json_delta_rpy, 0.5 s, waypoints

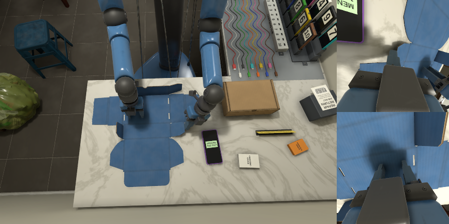R 523 -28 17, 18 5 -98, 25 -97 0, 50. L 531 221 29, 41 -31 -86, 26 -86 44, 0. Base. Camera 741 185 857, -30 -7 -95, -21 98 -1

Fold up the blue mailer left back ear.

{"right": {"position": {"x": -1.0, "y": -0.1, "z": -11.4}, "rotation": {"roll": 0.2, "pitch": 0.3, "yaw": 0.1}}, "left": {"position": {"x": 15.0, "y": -49.6, "z": 27.0}, "rotation": {"roll": -7.2, "pitch": 5.1, "yaw": -5.7}, "grip": 0.01}, "base": {"forward": 0.0, "left": -0.2, "turn_left": -0.1}}
